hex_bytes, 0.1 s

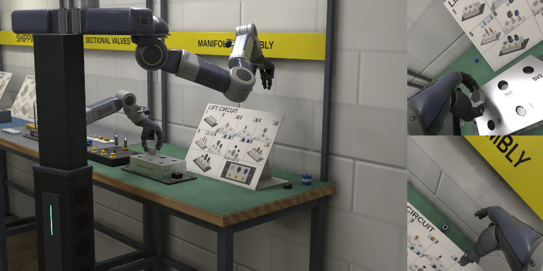R 215 220 2222, 0 100 0, 62 0 79, 96, tips 15 -12 123, 24 105 124, 6 106 125, -10 40 66, -21 39 60. L -211 476 2298, 0 100 -1, -74 0 -67, 40, tips 15 -19 124, 24 -74 125, 6 -74 125, -10 -40 66, -22 -39 59. Base. Camera 571, 0 18 98, 100 0 0

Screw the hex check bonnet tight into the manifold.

8008008008008008000008008008008008008008008008008008008008008008008117FE7FF7F981A5D894E800800800800800800800800800800800800800800800800800800
